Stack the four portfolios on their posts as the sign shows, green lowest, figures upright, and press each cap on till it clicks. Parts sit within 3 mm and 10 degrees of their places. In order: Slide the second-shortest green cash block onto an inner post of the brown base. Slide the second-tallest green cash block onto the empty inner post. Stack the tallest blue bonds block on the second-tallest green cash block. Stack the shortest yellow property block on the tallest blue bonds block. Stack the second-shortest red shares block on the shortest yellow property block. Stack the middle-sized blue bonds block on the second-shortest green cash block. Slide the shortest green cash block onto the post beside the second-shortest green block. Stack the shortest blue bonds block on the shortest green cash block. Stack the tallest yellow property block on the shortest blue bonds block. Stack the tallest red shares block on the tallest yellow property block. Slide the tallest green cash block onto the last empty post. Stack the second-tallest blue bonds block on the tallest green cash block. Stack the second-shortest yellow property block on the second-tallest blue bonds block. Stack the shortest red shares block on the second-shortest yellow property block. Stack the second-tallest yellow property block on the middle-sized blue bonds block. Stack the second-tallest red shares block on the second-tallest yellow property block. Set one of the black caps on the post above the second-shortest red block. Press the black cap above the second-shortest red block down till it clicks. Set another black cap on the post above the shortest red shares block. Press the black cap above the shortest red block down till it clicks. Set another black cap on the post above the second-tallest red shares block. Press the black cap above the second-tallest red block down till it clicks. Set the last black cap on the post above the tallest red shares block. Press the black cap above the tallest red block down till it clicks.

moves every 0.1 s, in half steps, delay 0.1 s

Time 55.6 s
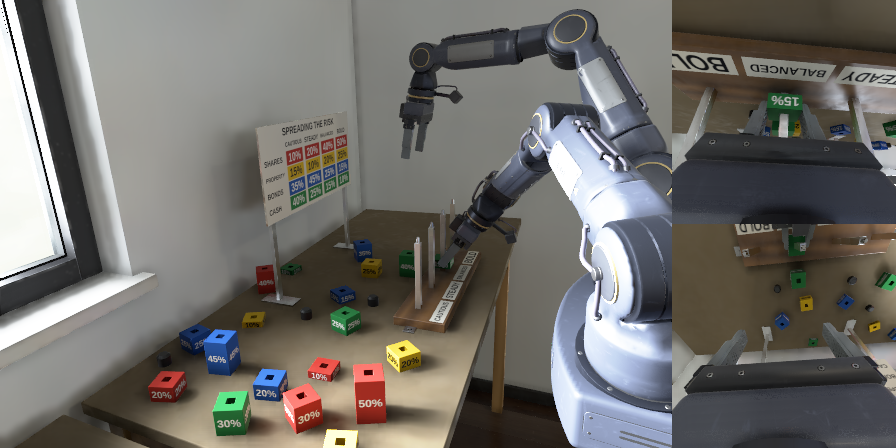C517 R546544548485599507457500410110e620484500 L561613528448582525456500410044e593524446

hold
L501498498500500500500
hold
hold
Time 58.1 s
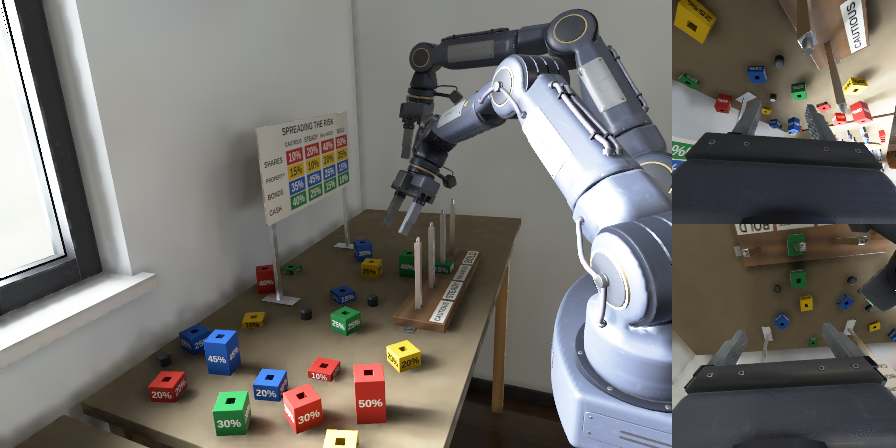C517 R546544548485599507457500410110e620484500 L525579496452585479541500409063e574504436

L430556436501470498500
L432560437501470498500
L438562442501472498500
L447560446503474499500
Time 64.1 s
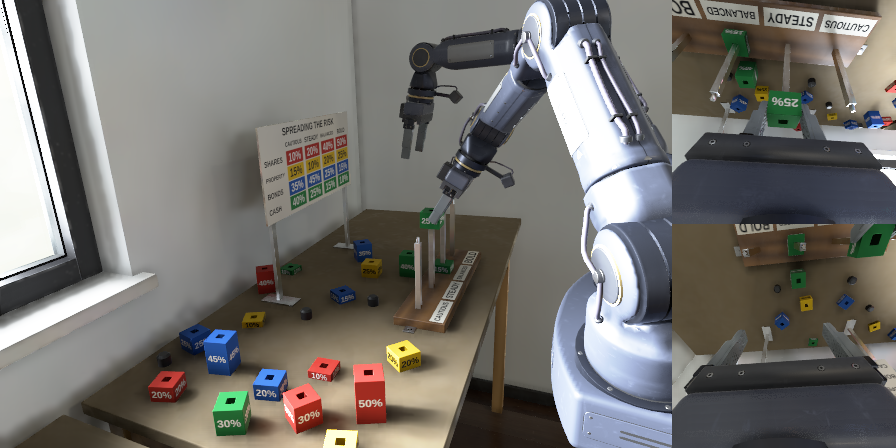C517 R546544548485599507457500410110e620484500 L551574503455586522456500410044e579486421

L500508496
L502506496
hold
hold
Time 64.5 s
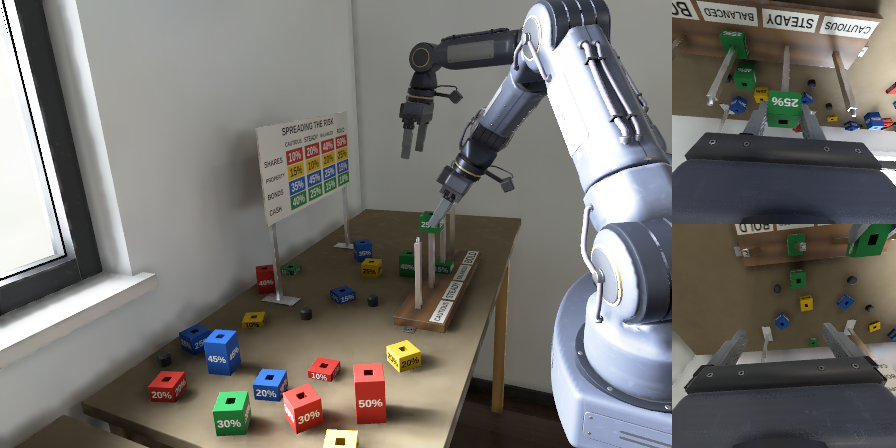C517 R546544548485599507457500410110e620484500 L551576503455586522456500410044e579486421

hold
L502522496
L502546496
L502564496
L502572496
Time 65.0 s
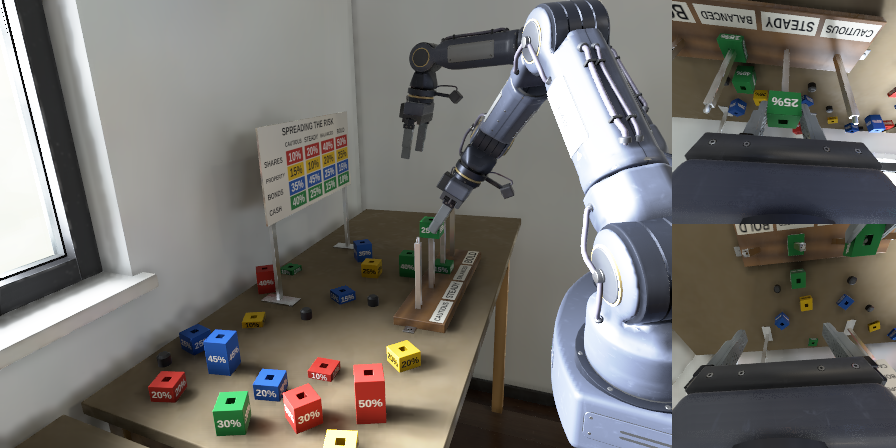C517 R546544548485599507457500410110e620484500 L551583503455586522456500410044e580489425

L502576496
L502576496
L502574496
L502574496
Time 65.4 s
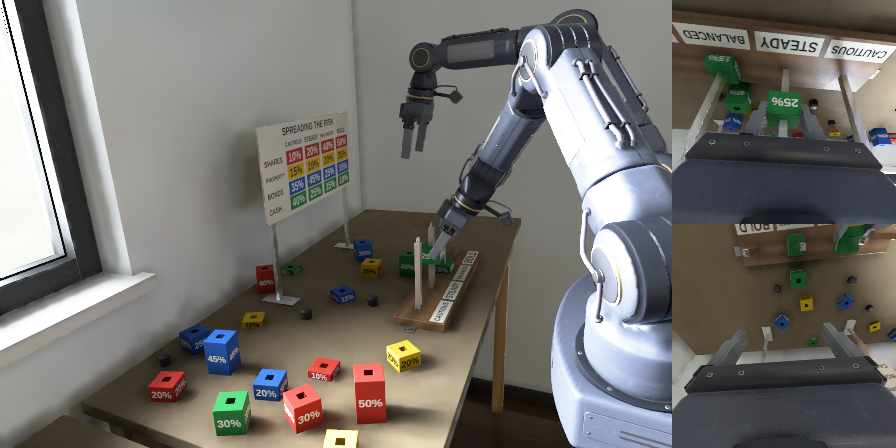C517 R546544548485599507457500410110e620484500 L551597503455586522456500410044e582495430

L502562496
L502550496500500500519
L503528497
hold
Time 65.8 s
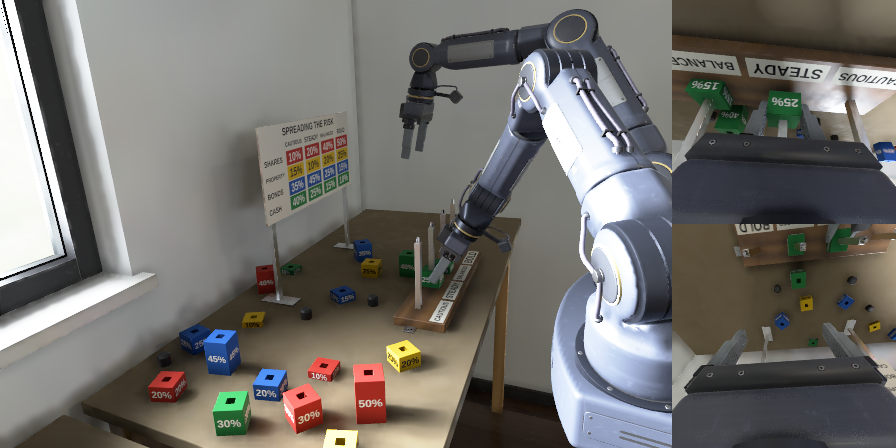C517 R546544548485599507457500410110e620484500 L551611503455586522456500410044e584503436

hold
hold
hold
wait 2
L502468496
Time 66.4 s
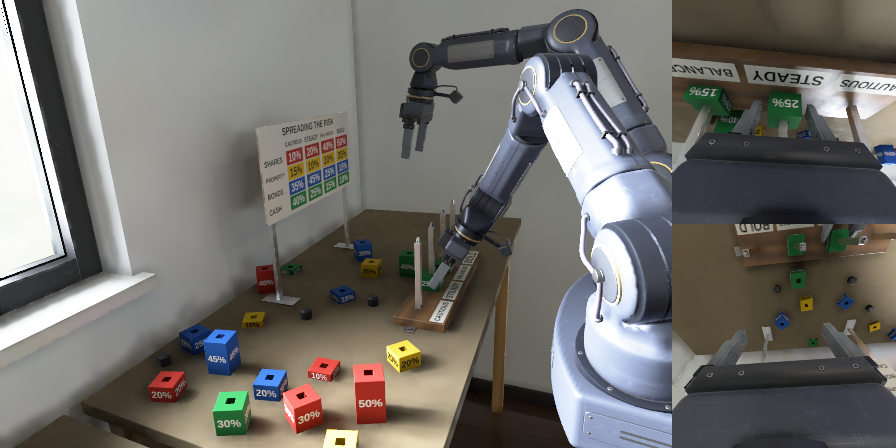C517 R546544548485599507457500410110e620484500 L551612503455587522456500410063e584504437

L504434495
L507406494501500498500e476448461
L510394493499498497500
L508390492
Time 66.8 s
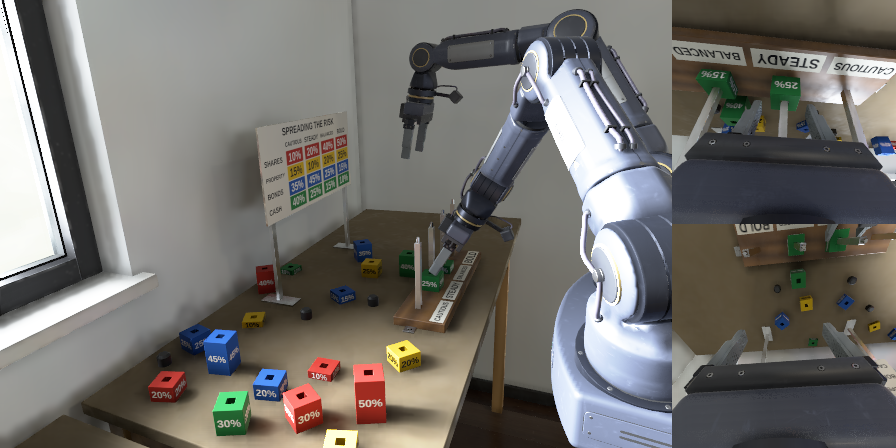C517 R546544548485599507457500410110e620484500 L552600502455587522456500410063e582496431

L504390491499498497500
L487396481497498497500
L462410468497496497500
L437440455496494494500
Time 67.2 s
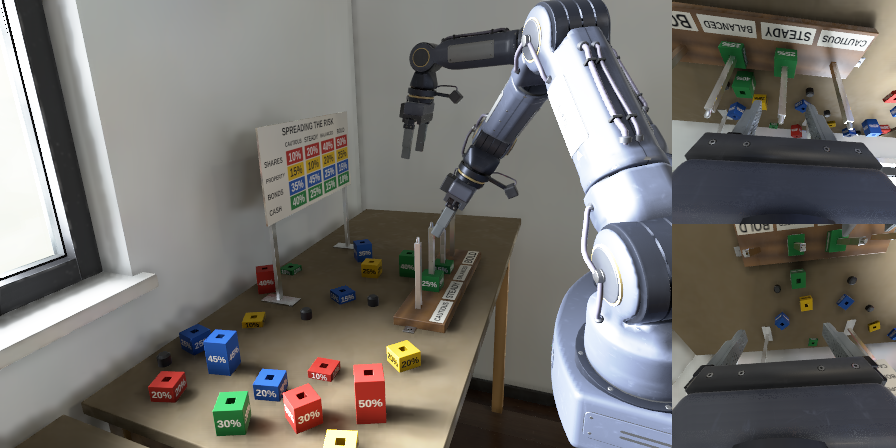C517 R546544548484599507457500410110e620484500 L552578500457588521457500409063e578486421

L418474444496494494500
L409500440496494494500
L409508440498496495500
L407512439499494493500
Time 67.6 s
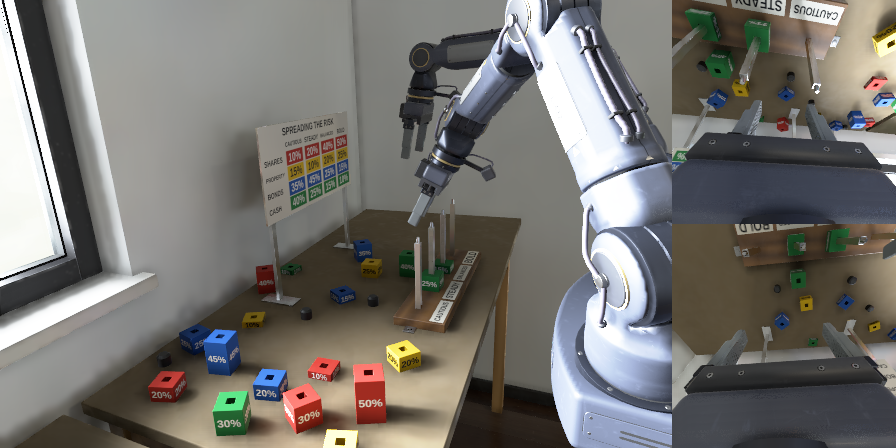C517 R545544548485599507457500410110e620484500 L536570490460590517461500408063e568480411

L406514441497494492500
L407514443496496494500
L408514442498496495500
L409512440498494495500
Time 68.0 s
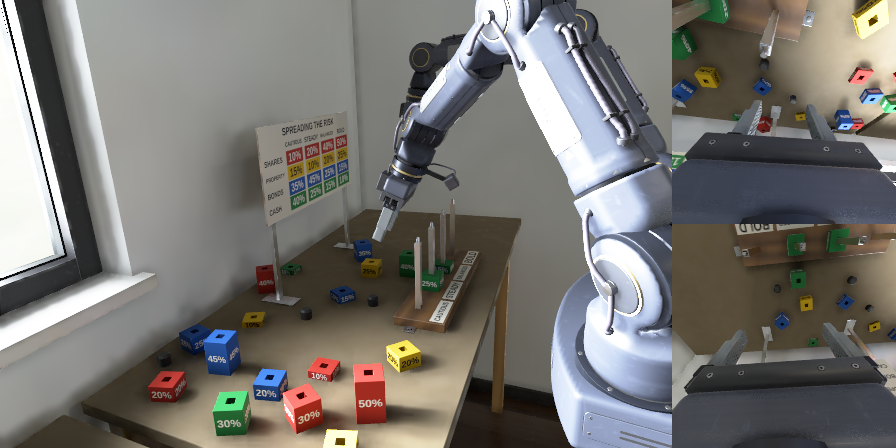C517 R545544548485599507457500410110e620484500 L516573477464592514464500407063e557480404

L407512439498494495500
L406512441498494495500
L409514444497494492500
L406514441497494492500
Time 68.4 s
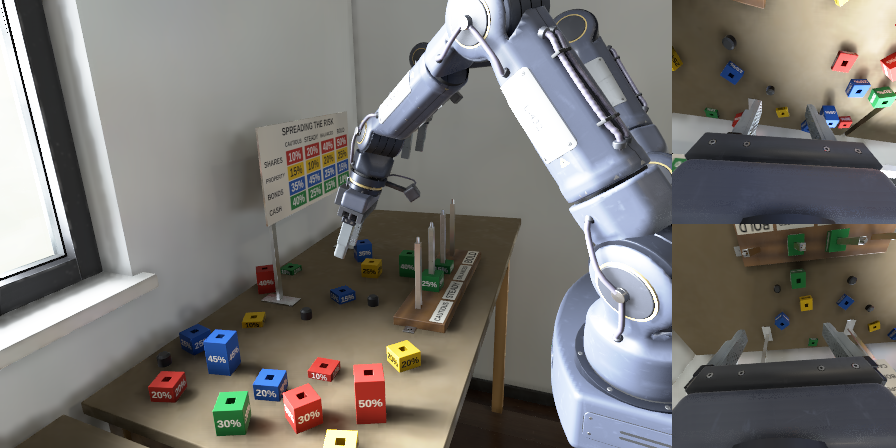C517 R546544548484599507457500410110e620484500 L494577463468594511469500405063e544482397

L406514441498496495500
L406512441498496495500
L410512442498496495500
L407514443498494495500
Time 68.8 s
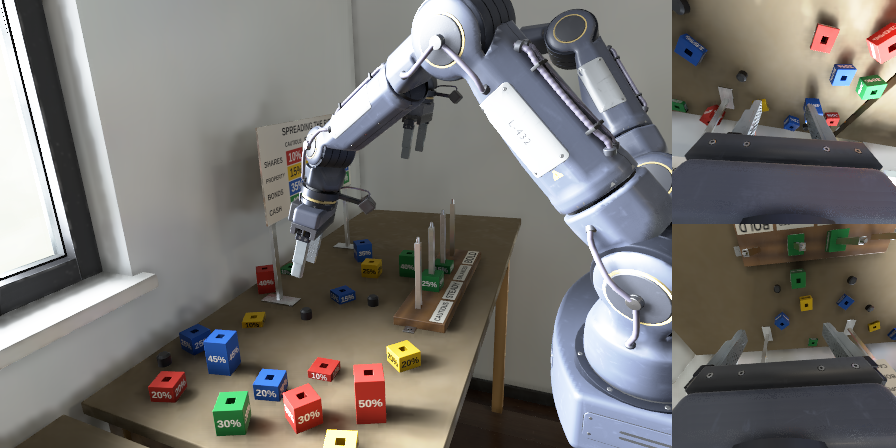C517 R545544548485599507457500410110e620484500 L476580452473596508472500404063e536486393

L408518446499494493500
L408524455499496493500
L407534463498496495500
L419540481499496497500
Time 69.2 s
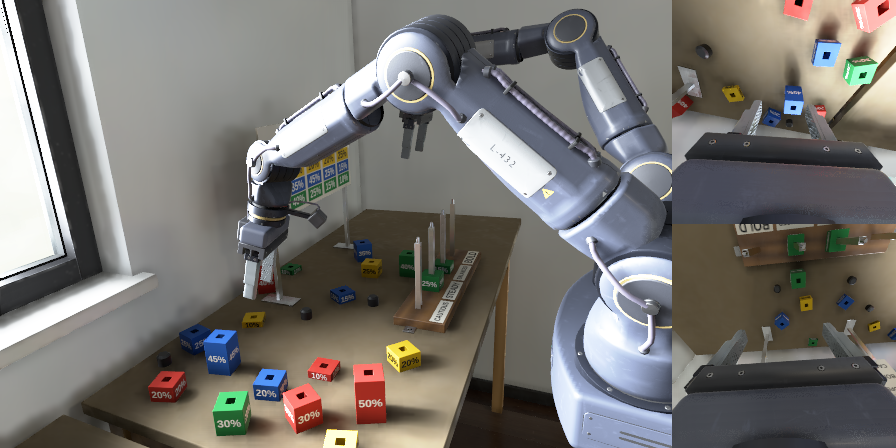C517 R545544548485599507457500410110e620484500 L456584441478597506475500403063e524496390

L434542495499496497500
L464528502
L487510501
hold
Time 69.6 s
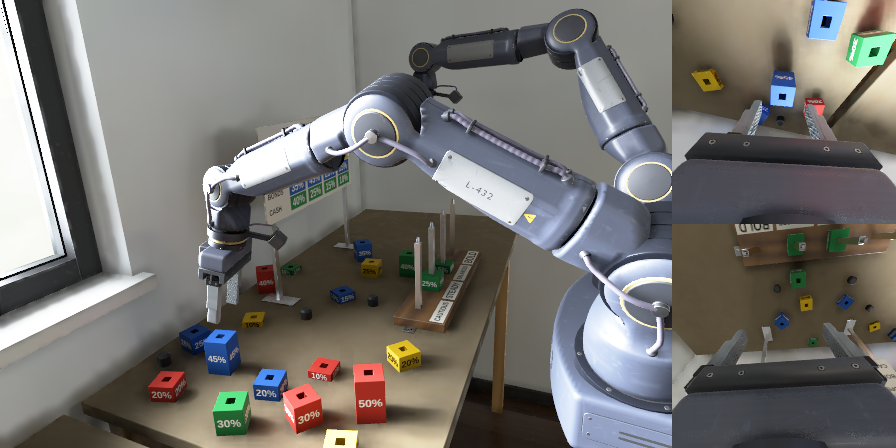C517 R545544548485599507457500410110e620484500 L442592439480598504478500403063e515509393

hold
hold
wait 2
L502498501
hold
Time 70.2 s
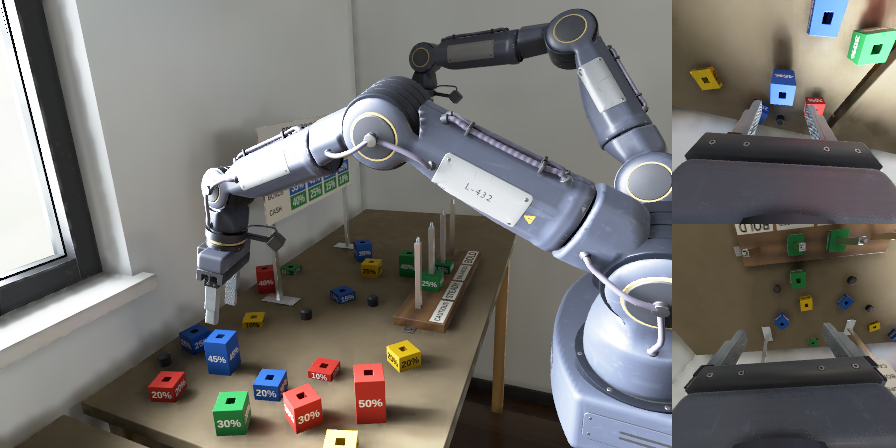C517 R545544548485599507457500410110e620484500 L442592439480598504478500403063e515510393

hold
hold
L500520500
L495544502500502500500
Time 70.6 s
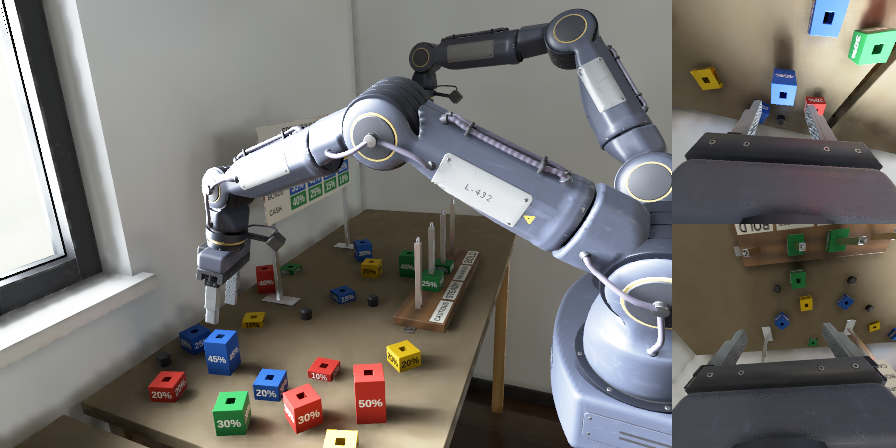C517 R545544548485599507457500410110e620484500 L442592439480598505477500403063e515510393

L493560501
L493560501502500501491
L496552500502500501500
L496542500
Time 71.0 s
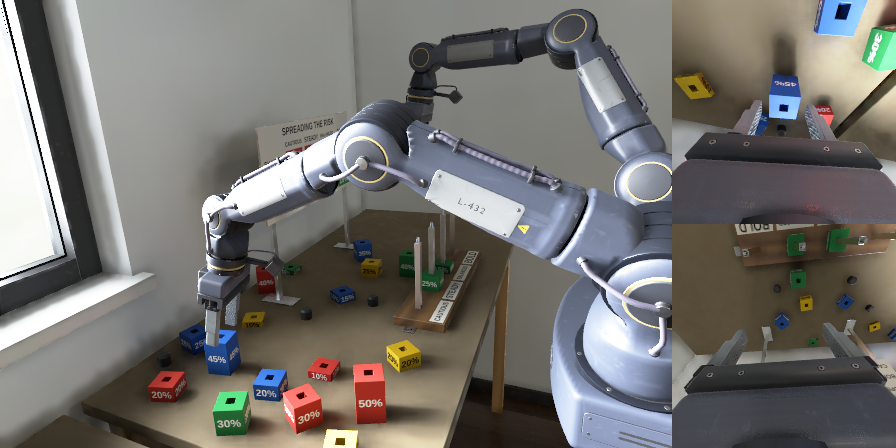C517 R545544548485599507457500410110e620484500 L440606440480598505477500403063e512518396

L498522499
hold
hold
L501498498500500500479
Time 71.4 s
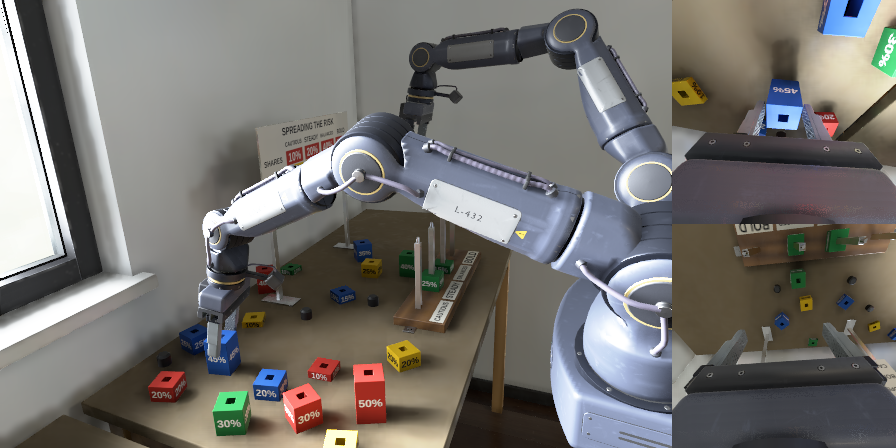C517 R545544548485599507457500410110e621483500 L439609440480598505477500403054e511520396

hold
hold
L503498499
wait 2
L524478504e509476495
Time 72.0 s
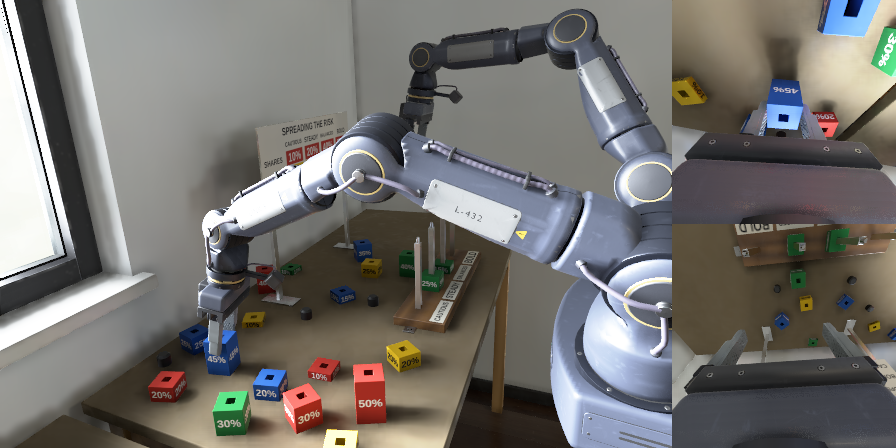C517 R545544548485599507457500410110e620484500 L439609440480598505477500403044e511520396

L551458514500502500500e520448494
L573446528499504502500
L584450537500506500500
L590452544
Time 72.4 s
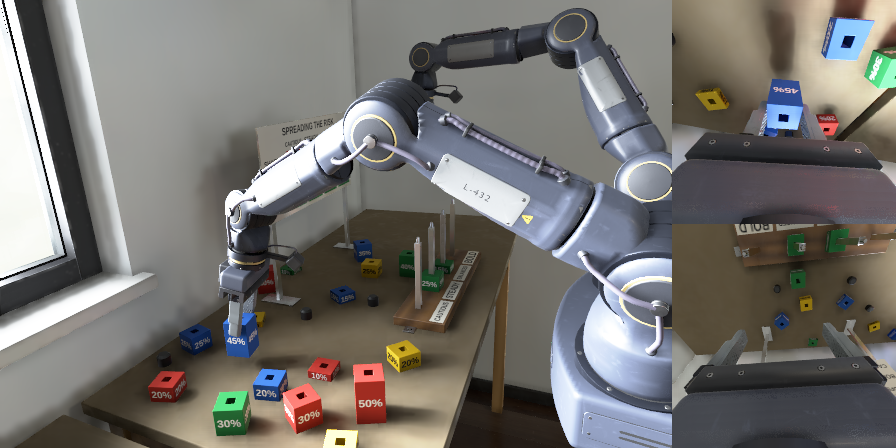C517 R546544548485599507457500410110e621483500 L453600445479598506474500403044e518507396

R501498498 L594454548500504500500
L595456551500506500500
L593458552500506500500
L590460549500504500500
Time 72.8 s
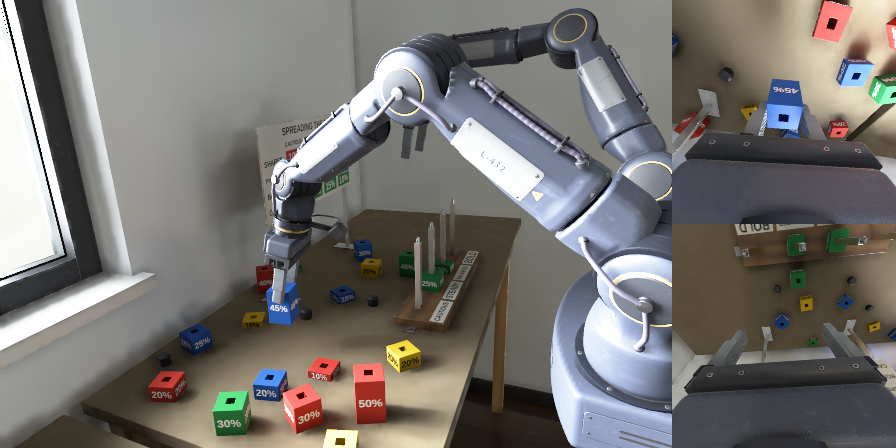C517 R546544548485599507457500410110e620483500 L470592455479598506471500404044e526498399

L590460549501504498500
L591458551501506498500
L593458552500506500500
L593458552500506500500
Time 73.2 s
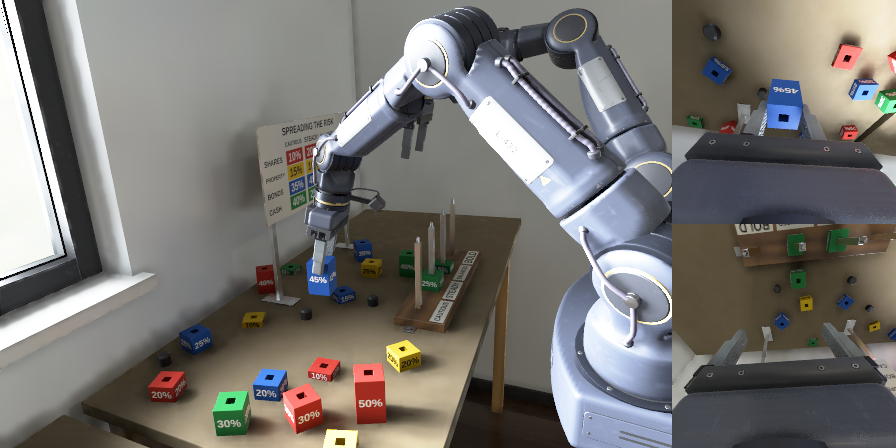C517 R545544548485599507457500410110e620483500 L491583468480598507467500406044e538489403

L595458553
L592460550500504500500
L591460551500506500500
L591460551500506500500
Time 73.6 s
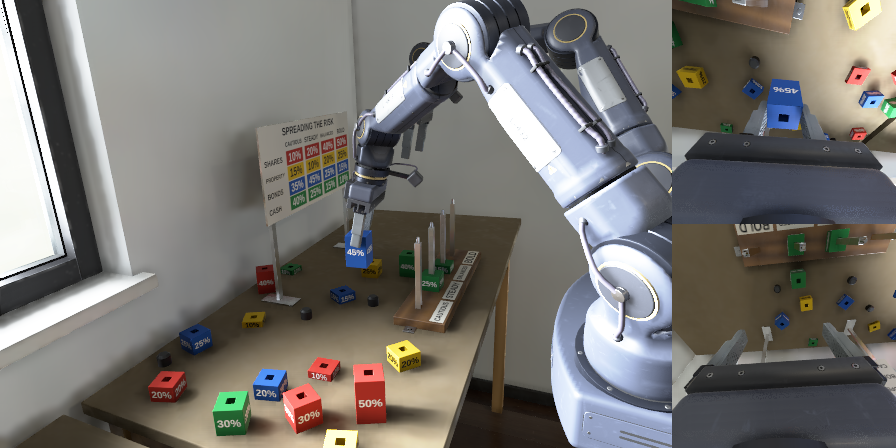C517 R546544548485599507457500410110e620483500 L509575479480598508464500407044e546486407

L595458553500506500500
L594460550500506500500
L591460551e534506526
L589464551500504500500
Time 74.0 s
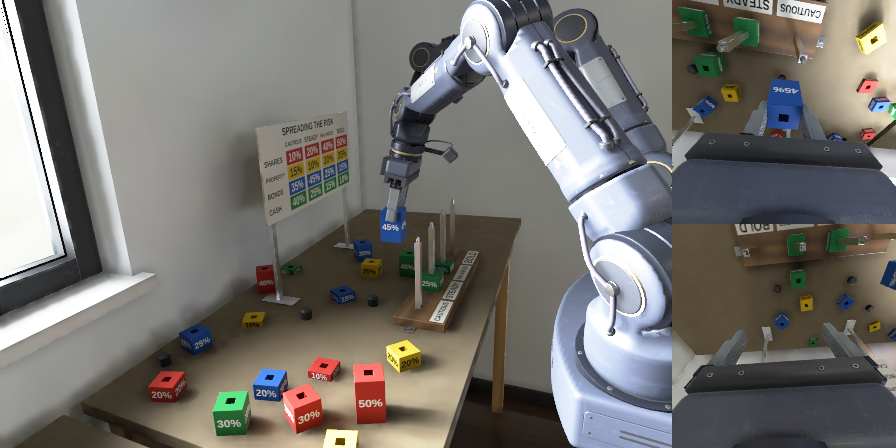C517 R546544548485599507457500410110e620483500 L528567491480598508460500408044e555485412

L591466551500506500500
L583480544502506501500
L569492537
L539502520501502498500
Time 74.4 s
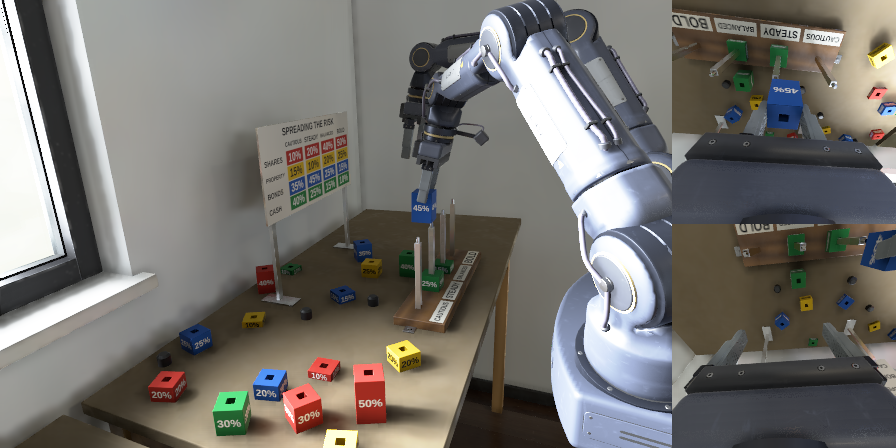C517 R546544548485599507457500410110e620484500 L548562503480598509457500410044e565488420

L513504506
hold
hold
hold
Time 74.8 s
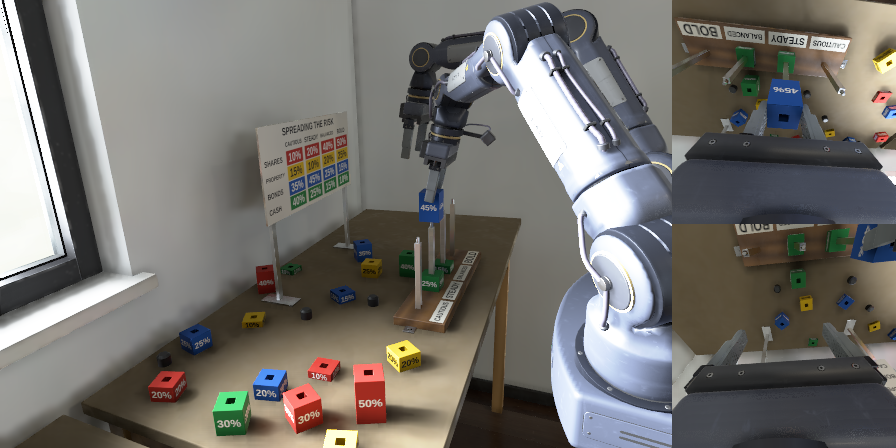C517 R546544548485599507457500410110e620484500 L549562504481598509457500410044e565489421

L502498496
hold
L500500496
L500504496
L500508496
L502510496
L502510496
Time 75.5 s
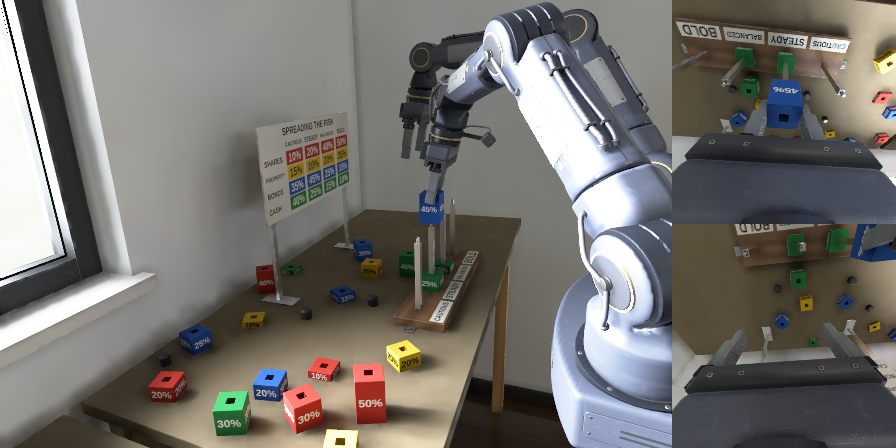C517 R546544548485599507457500410110e620484500 L550564503481598509457500410044e565489422

L502508496
L501508498
L499510497
L500510496
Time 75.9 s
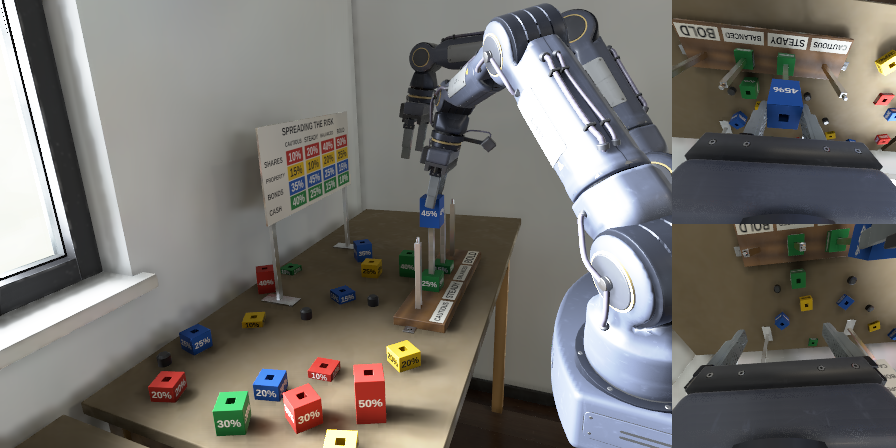C517 R546544548485599507457500410110e620484500 L550566504481598509457500410044e565489422

L502510496
L501506498
L501502498
hold
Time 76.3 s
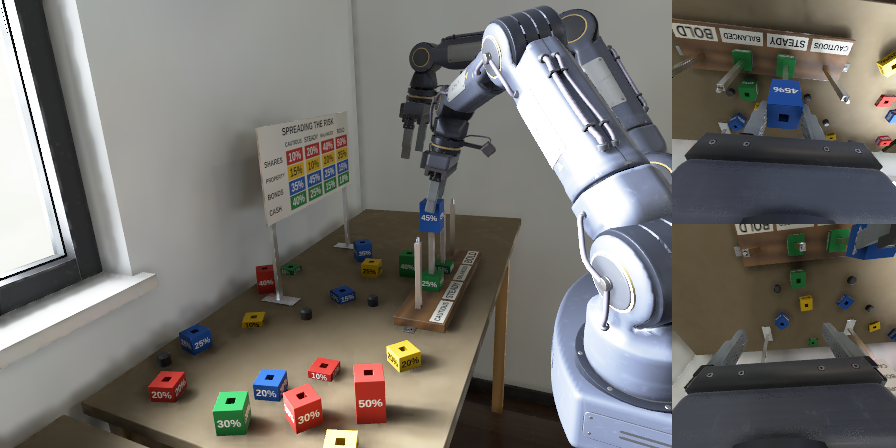C517 R546544548485599507457500410110e620484500 L550568503481598509457500410044e565490422

hold
hold
hold
L500498496
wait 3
L502520496
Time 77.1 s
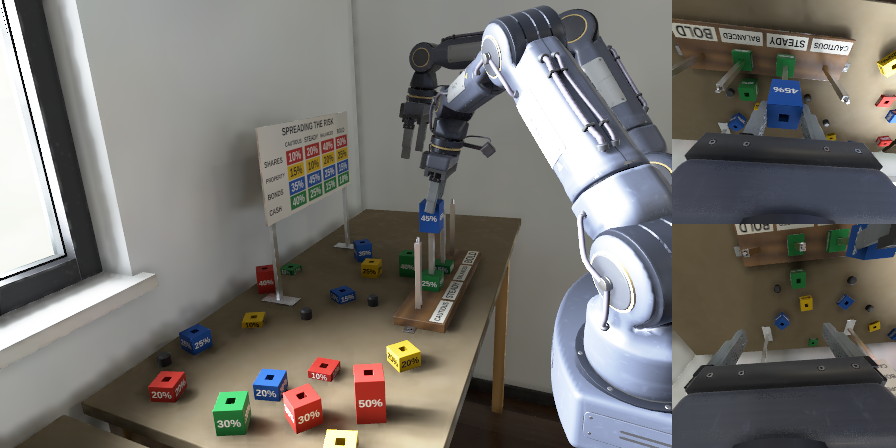C517 R546544548485599507457500410110e620484500 L549568503481598509457500410044e565490422

L502544496
L500564496
L499568497
L501572498
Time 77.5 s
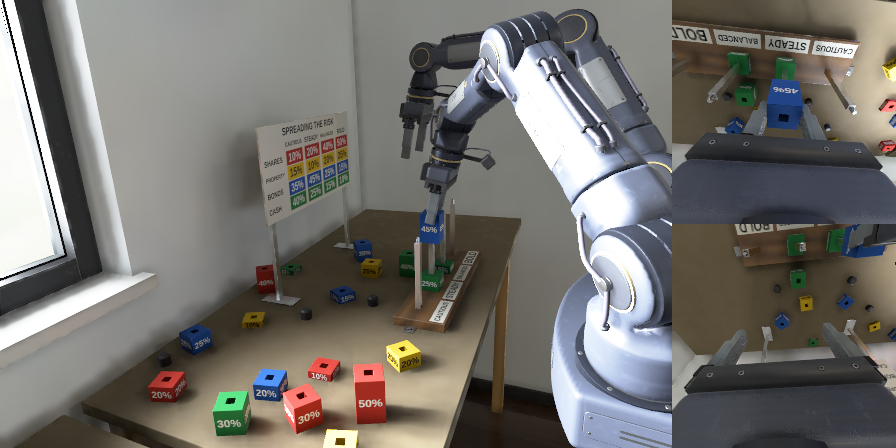C517 R546544548485599507457500410110e620484500 L549577503481598509457500410044e565492424

L501570498
L502560496
L502546496500500500519
L502524496
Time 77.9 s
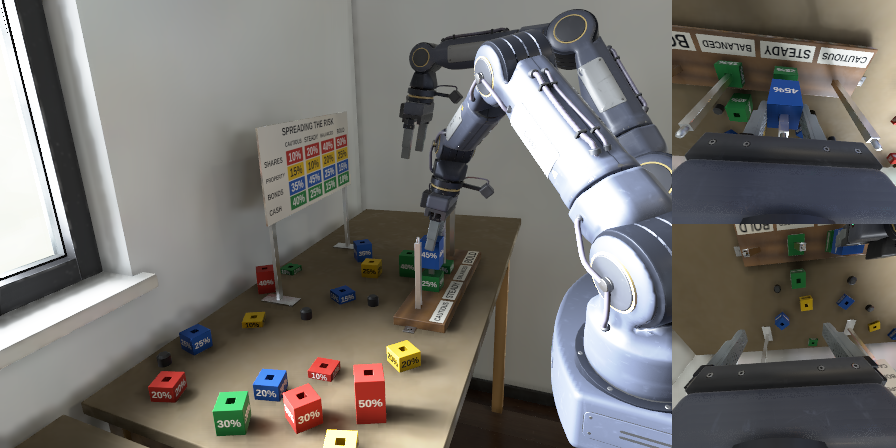C517 R546544548485599507457500410110e620484500 L549592503481598509457500410044e565497429

hold
hold
L499498497
hold
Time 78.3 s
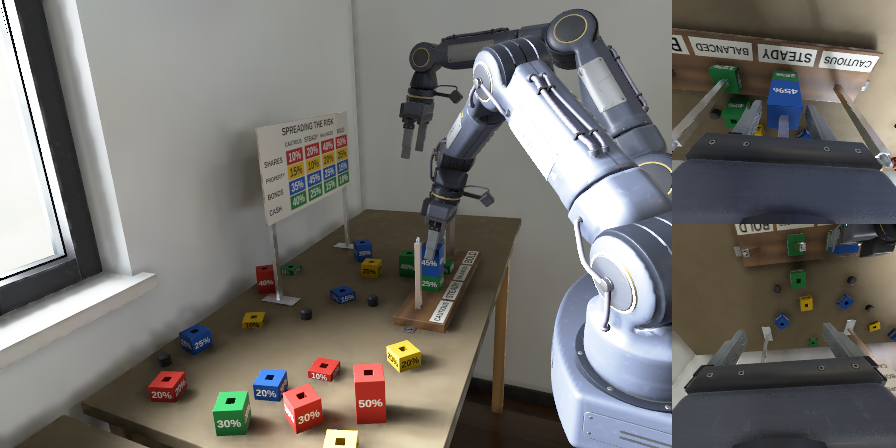C517 R546544548485599507457500410110e620484500 L550595503481598509457500410063e565498430

hold
hold
L499468497502498501500
L493436497503494503500
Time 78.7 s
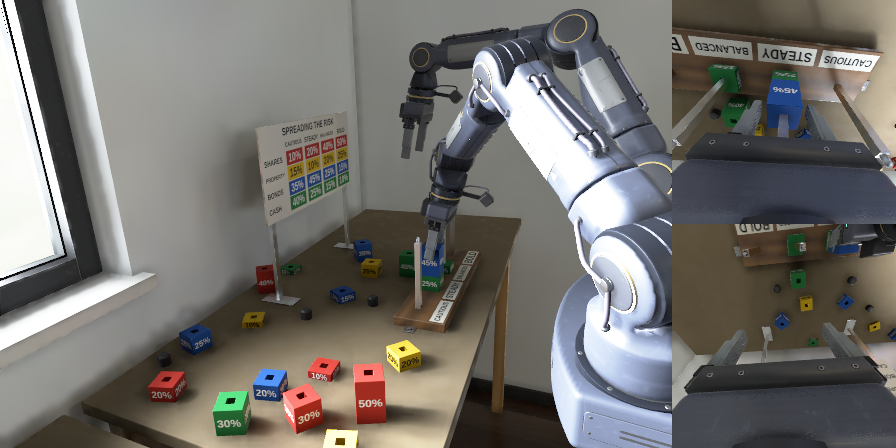C517 R546544548485599507457500410110e620484500 L549595503481598509457500410063e564498430

L468418493505490509500
L438426486505488513500
L410450480505486513500
L397484476505484513500
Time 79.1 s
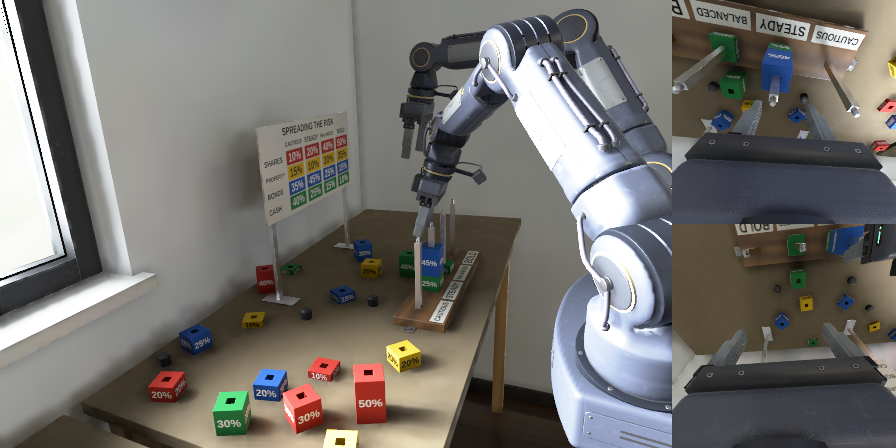C517 R546544548485599507457500410110e620484500 L540579502474596511464500407063e565492425

L389508475503484512500
L394520477503486512500
L392530476503488512500
L393534474504488511500
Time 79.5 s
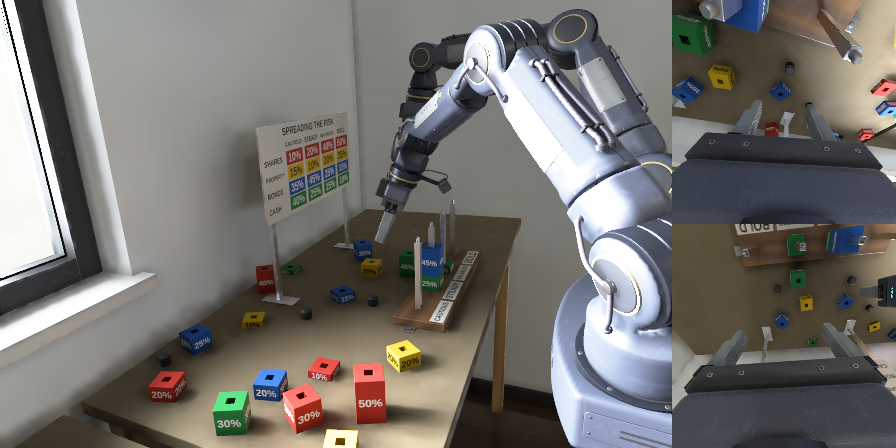C517 R546544548485599507457500410110e620484500 L517582497464593509474500403063e560492423

L395534475504488511500
L395534475503488512500
L397534476501490512500
L397534476502490510500
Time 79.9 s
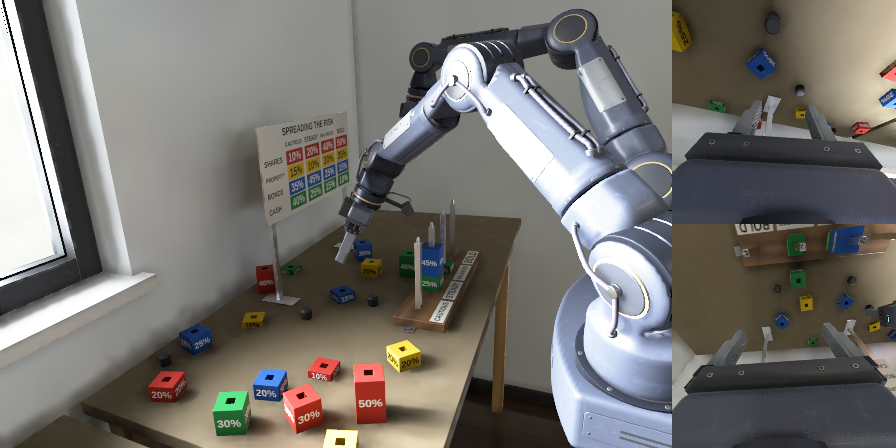C517 R546544548485599507457500410110e620484500 L494590491456590507483500401063e552498425

L398534474502488510500e453546508
L393534474503488512500e453552508
L395534475503488512500e455558508
L399532475501488512500
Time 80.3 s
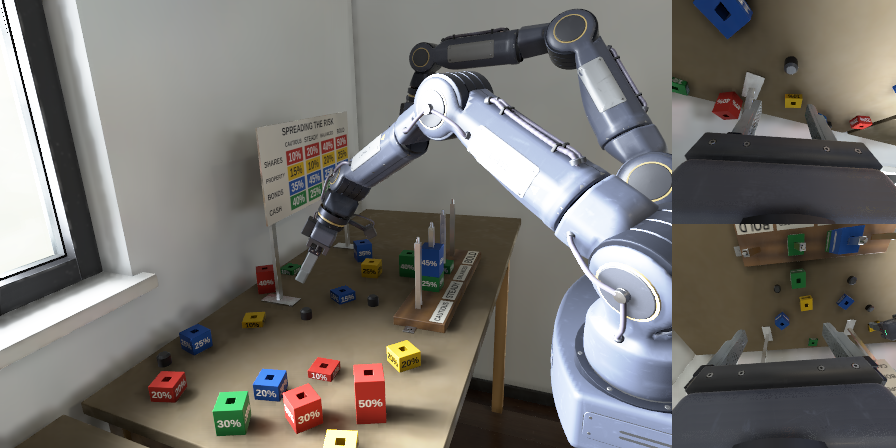C517 R546544548485599507457500410110e620483500 L472597486449586504491500400063e542508426

L408530476500490511500
L421524480500492509500
L453514488
L481504494501498503500
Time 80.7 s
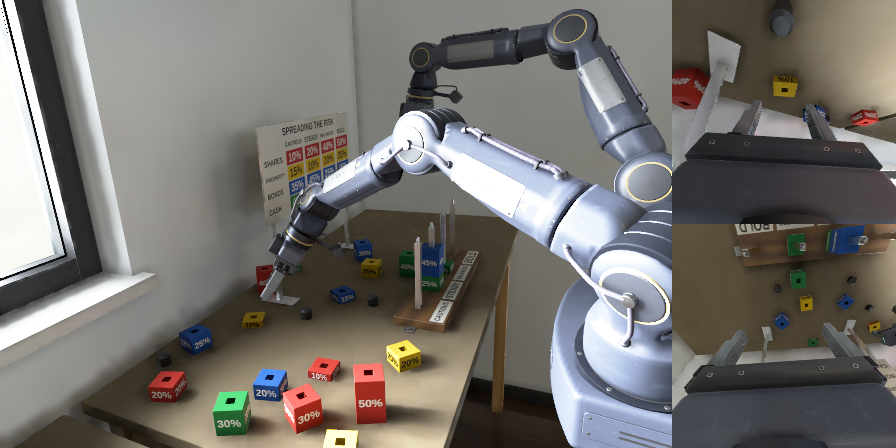C517 R545544548485599507457500410110e621484500 L453603482443582501498500400063e534520428

hold
hold
L501498498
hold
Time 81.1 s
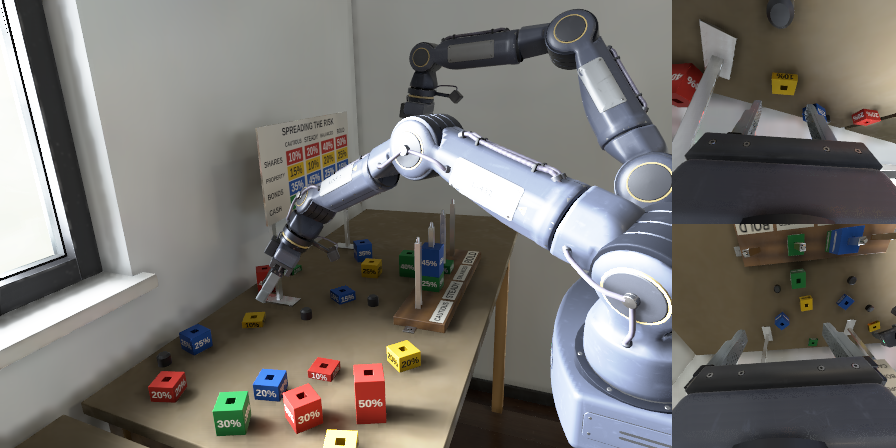C517 R546544548485599507457500410110e621484500 L452604482443582500499500400063e533522428

L499502497
L493518497
L486538498
L479552497
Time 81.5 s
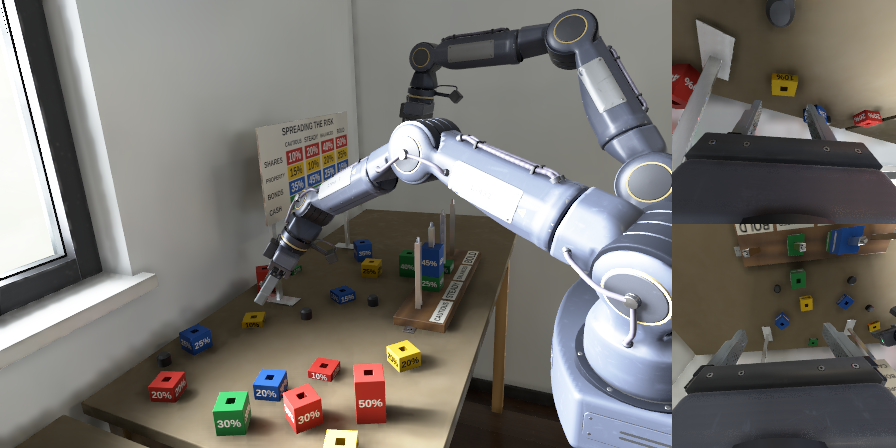C517 R546544548485599507457500410110e620484500 L451606482443582500499500400063e532524428

L477554498502500501491
L481548498
L486538498
L492520499
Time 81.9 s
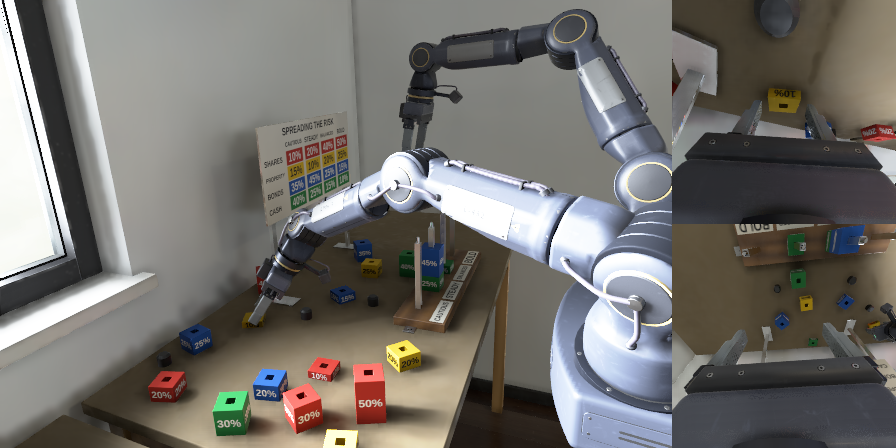C517 R545544548485599507457500410110e620484500 L447617482443582501499500400063e529535429

hold
hold
L502498496500500500479
hold
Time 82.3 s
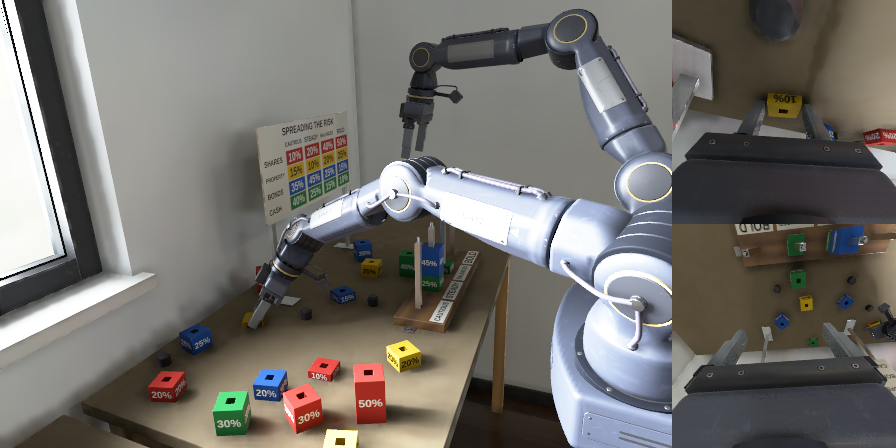C517 R546544548485599507457500410110e621484500 L446619482443582501499500400048e528539429

hold
hold
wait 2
L512472499500502500500
L526444501500504500500
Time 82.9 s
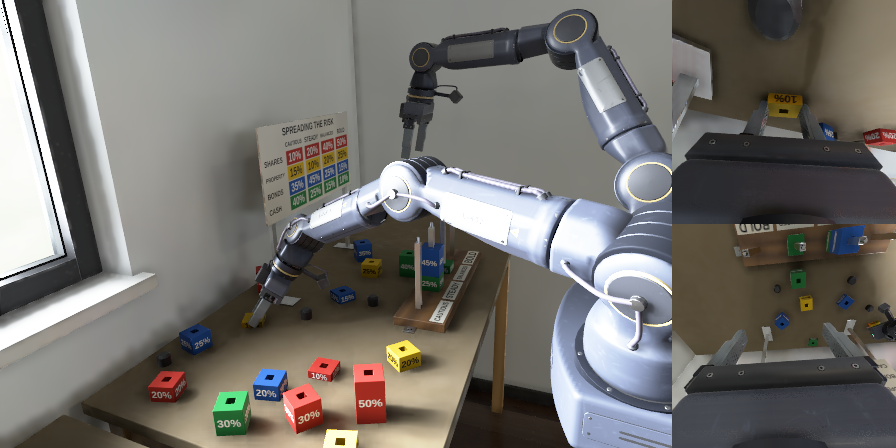C517 R545544548485599507457500410110e620484500 L447618482443582501498500400044e529536429

L550424505500506500500
L569428507500508500500
L582434512500508500500
L590442514500510500500
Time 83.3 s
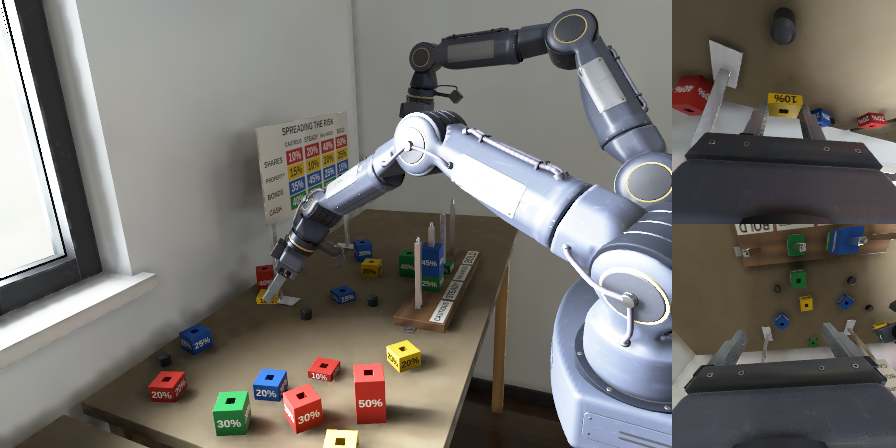C517 R546544548485599507457500410110e621484500 L460603484443582505493500400044e538517428

L594448515500510500500
L598452515500512500500
L600458516500512500500
L597462517498512499500
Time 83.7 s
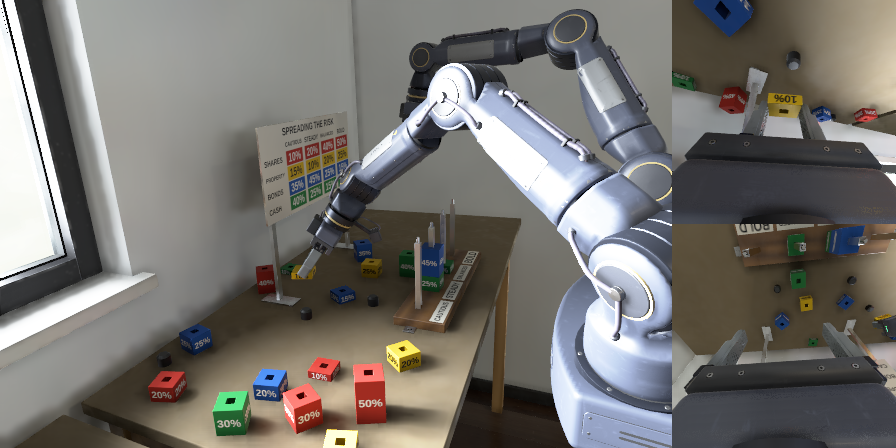C517 R546544548485599507457500410110e620484500 L478594488443582509485500401044e548505428

L599462518498510499500
L599462518500510500500e547462488
L601460519500512500500e546462485
L597462517500512500500e548468486
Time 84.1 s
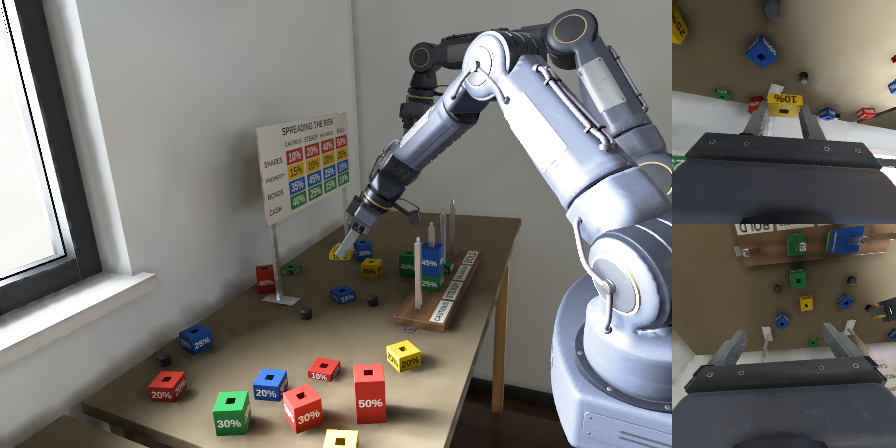C517 R546544548485599507457500410110e620484500 L499585493444581513477500403044e560495426

L602462517501512498500
L600462516500512500500
L599462518500512500500
L597464517500510500500
